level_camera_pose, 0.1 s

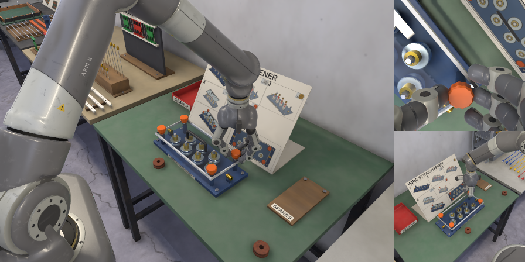R 96 632 734, -1 100 0, 100 1 -3, 27, tips 0 -24 175, 30 18 176, 0 26 178, -30 18 176. Base. Camera 725, -2 60 80, 100 4 0
R524658433499600500600501497027t500500500i500500500m500500500r500500500 B500500500

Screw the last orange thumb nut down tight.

R524658434500600500587500450012t500510497m500491498
